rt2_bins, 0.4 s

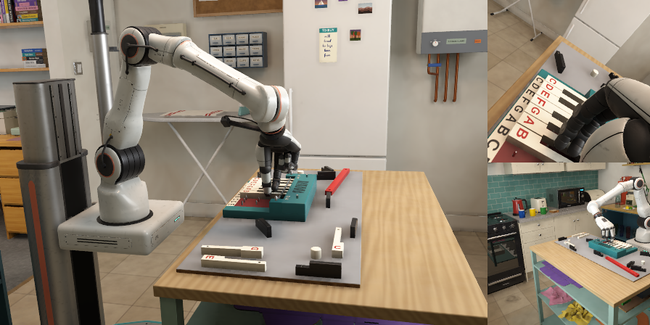R 518 2 69, -6 5 -100, 4 100 4, 16, tips 21 47 177, 33 83 178, 9 86 177, -14 61 80, -31 59 72. Base. Camera 766 -1240 434, -24 94 -22, 97 24 -3

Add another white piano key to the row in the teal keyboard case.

0 128 127 131 128 128 128 210 128 127 128 128 134 128 128 131 129 128 128 130 127 128 130 128 128 128
